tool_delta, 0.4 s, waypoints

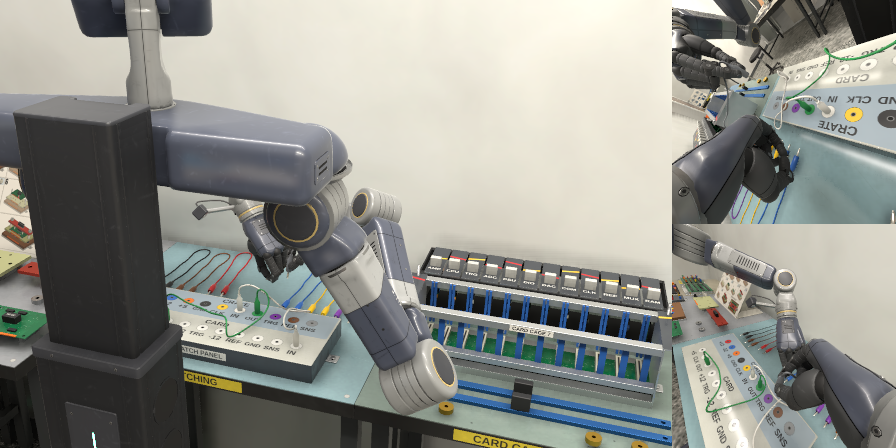R -76 613 1256, -53 85 1, -24 -15 96, 0, tips 14 39 123, 16 58 126, 7 46 63, -11 43 56, -22 42 51. L -129 721 1385, 15 99 5, -57 4 82, 0, tips 18 -38 106, 19 -52 108, 6 -45 62, -10 -43 56, -22 -42 51. Base. Camera 787, 0 39 92, 100 -1 0

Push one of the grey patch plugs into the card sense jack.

R524435536513481496500t504526488i506470485m500500500r500500500l501499500 L493512480499470514500t500495498i501505497m500501500r500500500l501501501 B500500500
